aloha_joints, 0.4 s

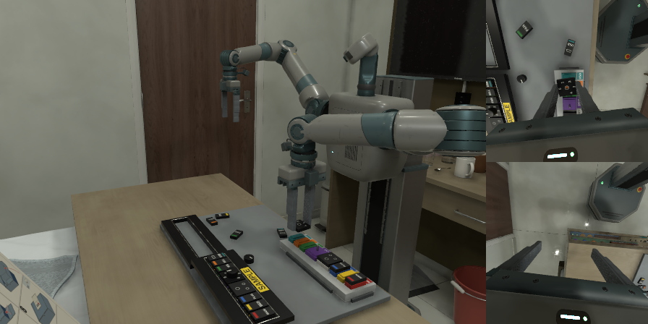R joints 11 124 -4 117 124 -83 20, 383 -501 255, 0 0 -100, 0 100 0, 128. L joints 114 56 -111 122 -79 82 -17, 499 292 98, 0 -1 -100, -99 -17 0, 44. Torso joints 582. Base. Camera 1018 1086 545, -39 -88 -28, -92 40 1
[1.991, 0.984, -1.931, 2.134, -1.376, 1.434, -0.303, 0.35, 0.195, 2.171, -0.061, 2.046, 2.172, -1.442, 0.356, 1.00, 0.582, 0.000, 0.000, 0.000]

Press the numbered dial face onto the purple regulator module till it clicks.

[2.008, 1.150, -1.973, 2.122, -1.423, 1.475, -0.581, 0.24, 0.191, 2.172, -0.060, 2.045, 2.171, -1.441, 0.357, 1.00, 0.582, 0.000, 0.000, 0.000]
